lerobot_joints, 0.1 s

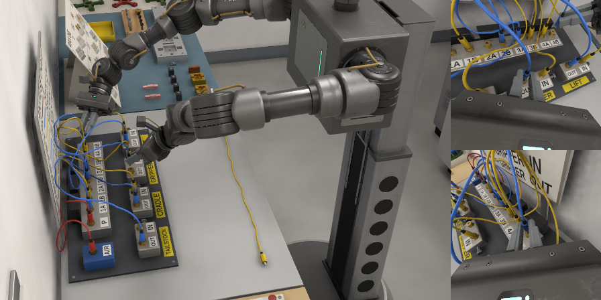R joints 75 33 -105 53 -10 33 -109, 747 -220 96, 43 74 -52, 86 -50 0, 12. L joints 90 5 -122 92 -25 -41 -46, 620 -53 95, 65 -38 -66, -51 -86 0, 12. Torso joints 755. Base. Camera 686 1341 1135, -19 -78 -59, -97 23 1
{"right_j1.pos": 75.2, "right_j2.pos": 33.0, "right_j3.pos": -104.5, "right_j4.pos": 52.9, "right_j5.pos": -10.3, "right_j6.pos": 33.4, "right_j7.pos": -108.6, "right_grip.pos": 11, "left_j1.pos": 89.5, "left_j2.pos": 4.6, "left_j3.pos": -121.8, "left_j4.pos": 92.5, "left_j5.pos": -25.4, "left_j6.pos": -40.7, "left_j7.pos": -45.9, "left_grip.pos": 11, "t1.pos": 755.0, "forward.pos": 0.0, "left.pos": 0.0, "turn_left.pos": 0.0}

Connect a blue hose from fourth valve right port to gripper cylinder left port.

{"right_j1.pos": 73.7, "right_j2.pos": 32.2, "right_j3.pos": -104.5, "right_j4.pos": 51.1, "right_j5.pos": -9.3, "right_j6.pos": 34.0, "right_j7.pos": -109.1, "right_grip.pos": 0, "left_j1.pos": 88.0, "left_j2.pos": 4.3, "left_j3.pos": -122.8, "left_j4.pos": 91.5, "left_j5.pos": -23.4, "left_j6.pos": -41.3, "left_j7.pos": -47.3, "left_grip.pos": 0, "t1.pos": 755.1, "forward.pos": 0.0, "left.pos": 0.0, "turn_left.pos": 0.0}
